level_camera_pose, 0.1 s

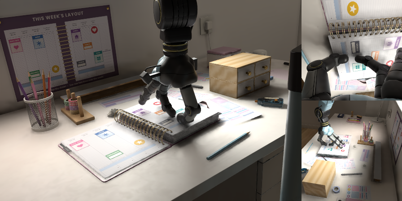R 39 327 713, -4 100 7, -54 -8 84, 16, tips 0 -21 158, 30 125 157, 0 18 160, -30 125 157. Base. Camera 361, -3 36 93, 100 9 0
R510582428496600507446492584016t500500500i500500500m500500500r500500500 B500500500

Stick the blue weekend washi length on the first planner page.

R510583428496600507446492584017m500500501r500501500
